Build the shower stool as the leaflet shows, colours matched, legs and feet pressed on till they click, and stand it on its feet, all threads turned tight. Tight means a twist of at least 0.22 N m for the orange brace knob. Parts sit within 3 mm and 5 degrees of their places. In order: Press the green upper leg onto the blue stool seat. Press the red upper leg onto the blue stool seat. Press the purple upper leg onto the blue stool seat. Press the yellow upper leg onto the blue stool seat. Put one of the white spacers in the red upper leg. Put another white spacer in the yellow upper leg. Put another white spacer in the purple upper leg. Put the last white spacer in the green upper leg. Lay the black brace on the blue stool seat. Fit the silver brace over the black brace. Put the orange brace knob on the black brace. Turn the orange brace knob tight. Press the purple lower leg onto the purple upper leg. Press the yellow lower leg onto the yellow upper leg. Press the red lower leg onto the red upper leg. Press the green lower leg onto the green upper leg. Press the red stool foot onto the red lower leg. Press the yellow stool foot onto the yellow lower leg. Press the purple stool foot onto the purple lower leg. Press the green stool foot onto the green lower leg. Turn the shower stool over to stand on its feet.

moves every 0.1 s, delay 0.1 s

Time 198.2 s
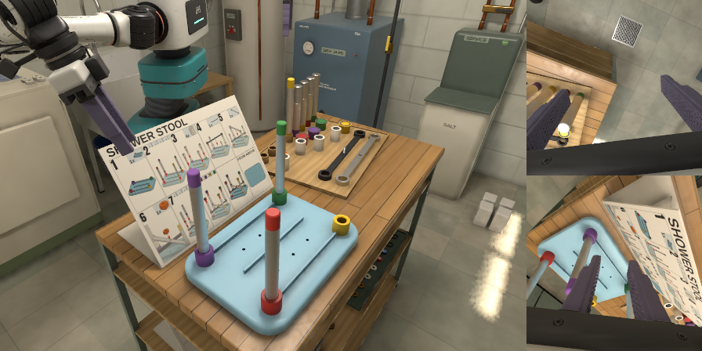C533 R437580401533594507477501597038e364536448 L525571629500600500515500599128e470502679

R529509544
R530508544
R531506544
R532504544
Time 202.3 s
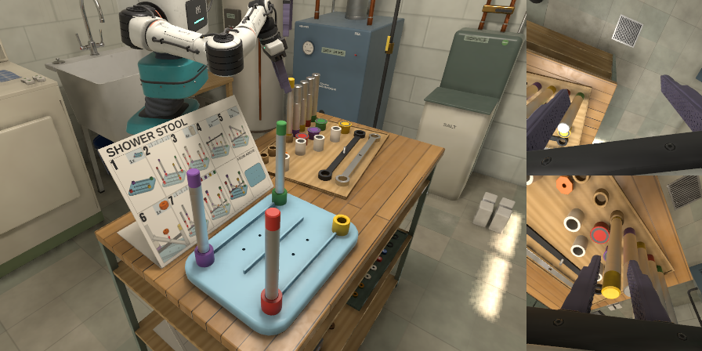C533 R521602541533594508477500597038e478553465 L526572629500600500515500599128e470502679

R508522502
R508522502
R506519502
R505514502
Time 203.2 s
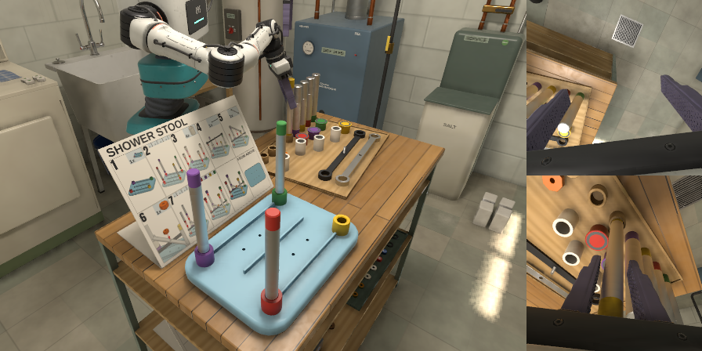C533 R526616542533594508477500597038e478560467 L526572629500600500515500599128e470502679

hold
hold
hold
hold
hold
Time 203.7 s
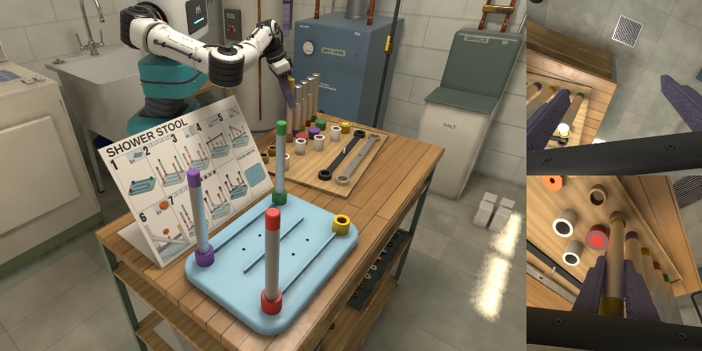C533 R526616542533594508477500597024e478560467 L526572629500600500515500599128e470502679

hold
R500491500
R500482500e503488501
R500477501e503484499
R500476499e502486499
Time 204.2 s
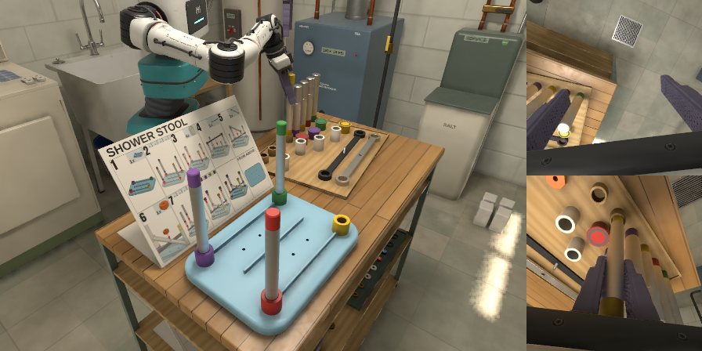C533 R526611542533594508477500597024e478558467 L526572629500600500515500599128e470502679

R501479491
R503484481
R506485468
R508483457
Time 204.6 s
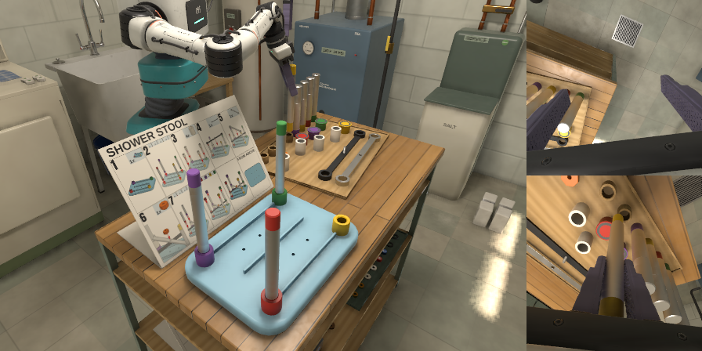C533 R527603537533594508477500597024e477553464 L526572629500600500515500599128e470502679

R509481451500502500500
R509482448500504500500
R509482448500507500500
R509482448499509500500
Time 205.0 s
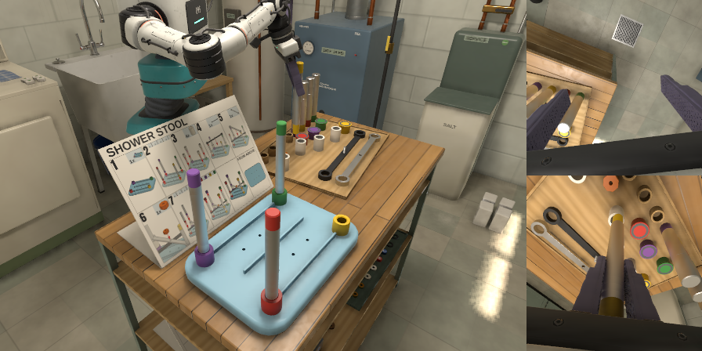C533 R531595515533594507481499598024e467550452 L526572629500600500515500599128e470502679

R508483447499511500500
R507484447499511500500e480490484
R507485447500510500500
R507486446500510500500
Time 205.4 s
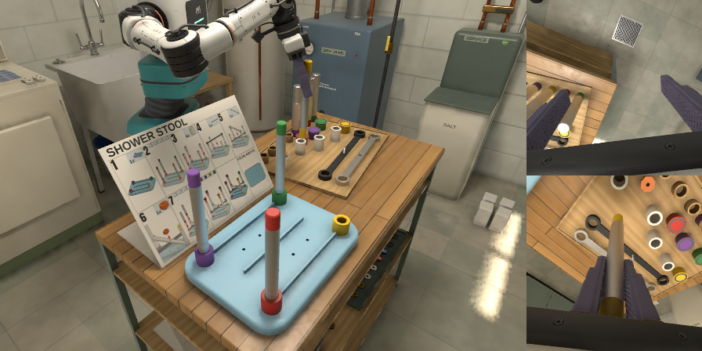C533 R534587492534594502496500600024e458547444 L526572629500600500515500599128e470502679

R507490446499511500500
R507493445499511500500
R508497445500510500500
R509501445500510500500
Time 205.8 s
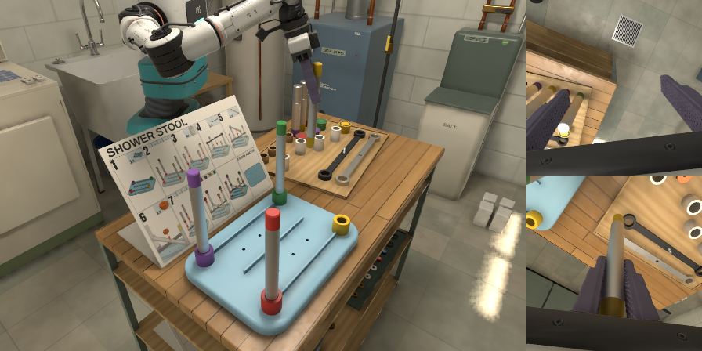C533 R537583468533594497512499599024e451545440 L526572629500600500515500599128e470502679

R511506446499511500500e494499496
R512509446499511499500e497498498
R513510447499510499500
R513512448499510500500
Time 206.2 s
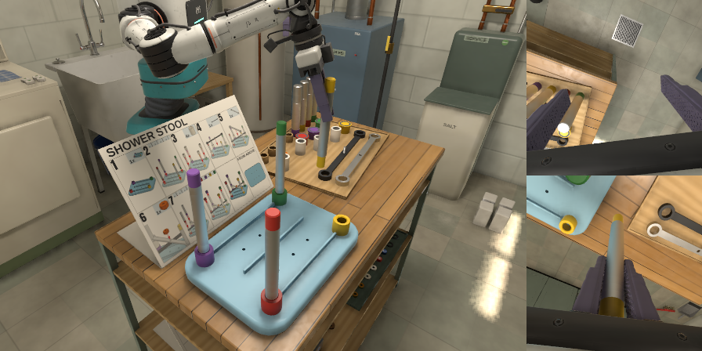C533 R541586444532594492527499596024e449545438 L526571629500600500515500599128e470502679

R514515449499511500500
R514516450499510499500
R513516454499508499500
R512516460499505499500
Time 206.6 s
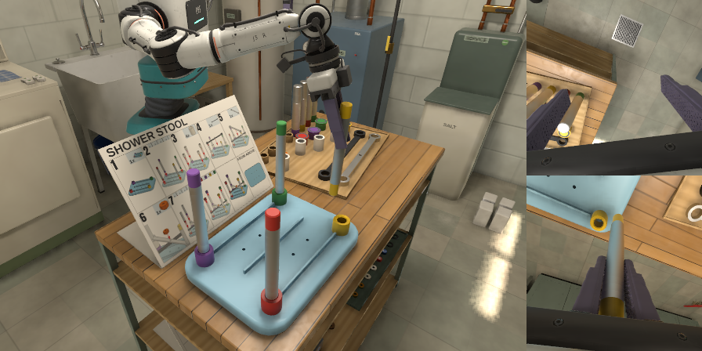C533 R547593421530594487541499591024e453546441 L526572629500600500515500599128e470502679

R509514473498503499500
R505510486
R503505495
R502501499500500500500
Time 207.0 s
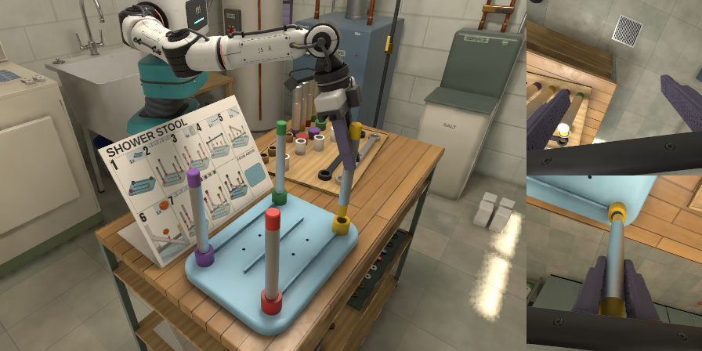C533 R550598411530594485545500589024e459547444 L526572629500600500515500599128e470502679

hold
hold
hold
hold
R500502500
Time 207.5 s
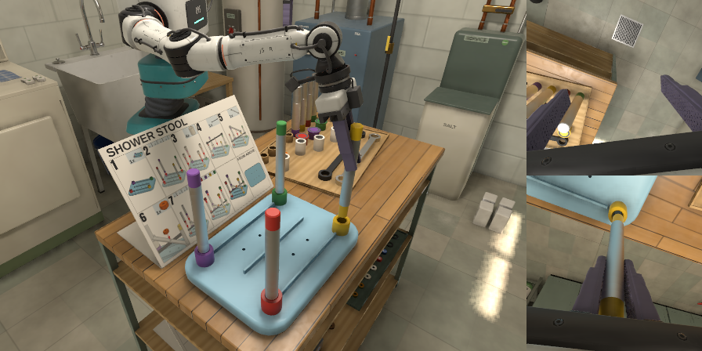C533 R550598411530594485545500589024e459547445 L526572629500600500515500599128e470502679

R500504499
R500505499
R500505500
R500507500
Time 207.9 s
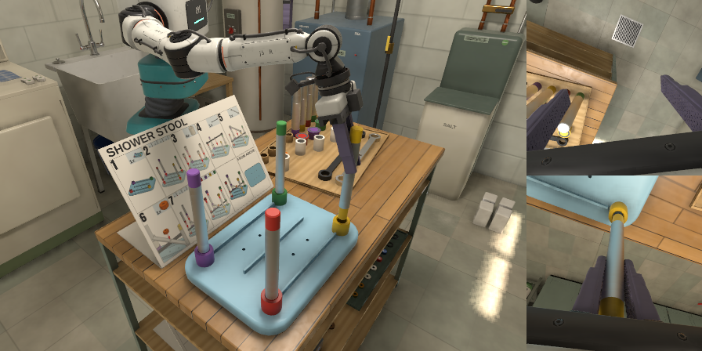C533 R550600411530594485545500589024e459547445 L526572629500600500515500599128e470502679

R500509500
R500512500
R500513500
R499514500
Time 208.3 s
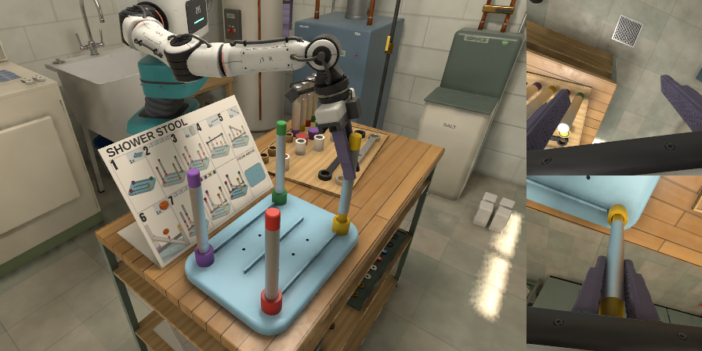C533 R550605411530594485545500589024e459549445 L526572629500600500515500599128e470502679

R500513500
R500510500
R500508500
R500508500
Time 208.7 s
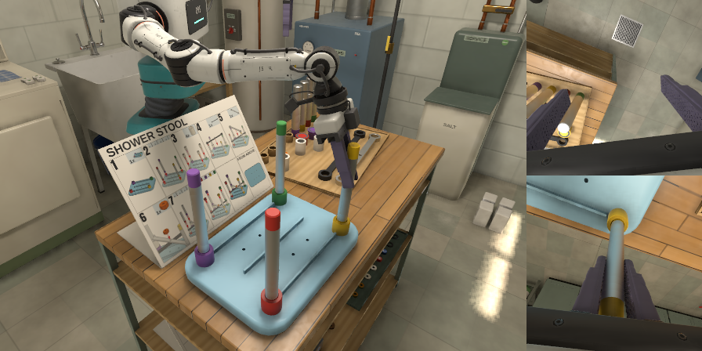C533 R550610411530594485545500589024e459552445 L526572629500600500515500599128e470502679

R500511500e497500499
R500515500e498502499
R500518499
hold
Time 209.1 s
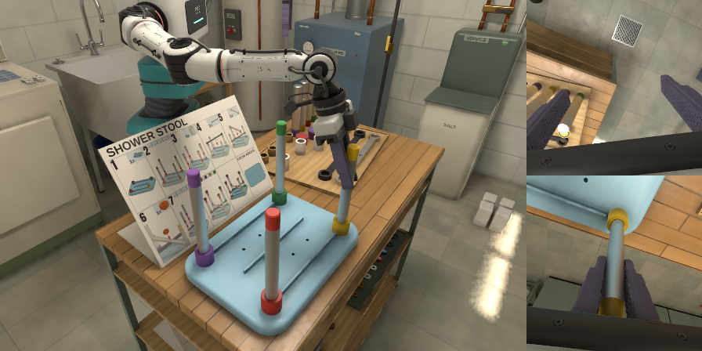C533 R550610411531594484545500589024e458552445 L525571630500600500515500599128e470502679

hold
R499511500
R499505500
R500502500
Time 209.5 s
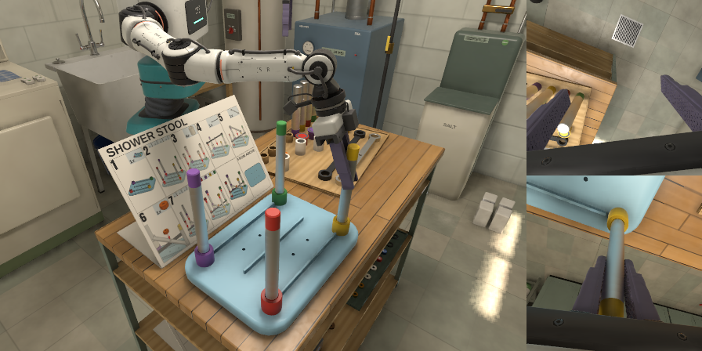C533 R550610411532593484545500589024e458552444 L525572629500600500515500599128e470502679

R500499500
hold
hold
hold
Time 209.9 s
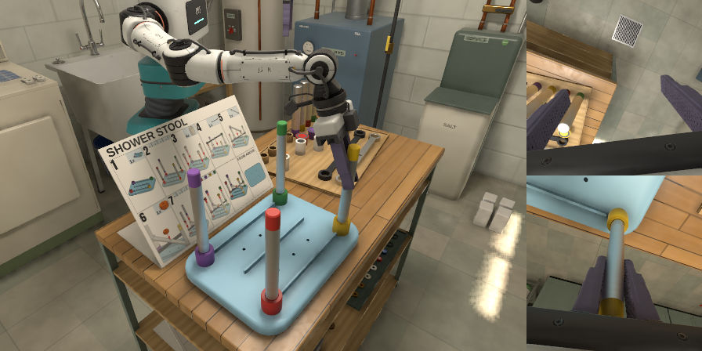C533 R550610410531594484545500589024e458552444 L526571629500600500515500599128e470502679

R499499501501500501514
hold
hold
hold
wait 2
